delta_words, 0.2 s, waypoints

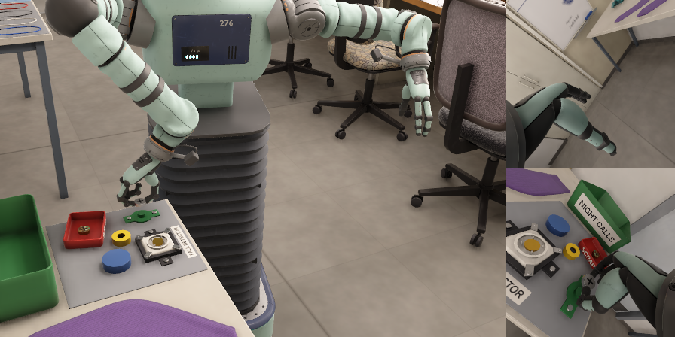R -216 681 992, 0 100 0, -89 0 -45, 10, tips 14 23 90, 15 54 91, 6 37 56. L 373 538 1143, 0 100 0, -21 0 98, 81, tips 13 10 103, 18 -89 104, 3 -89 105. Base. Camera 718, 2 51 86, 100 -4 0

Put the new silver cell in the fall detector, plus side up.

R right 15 up 2 near 28 tipaway 0 close 10t501508497i502492497m500500499 L right 0 tipaway 0 B500500500
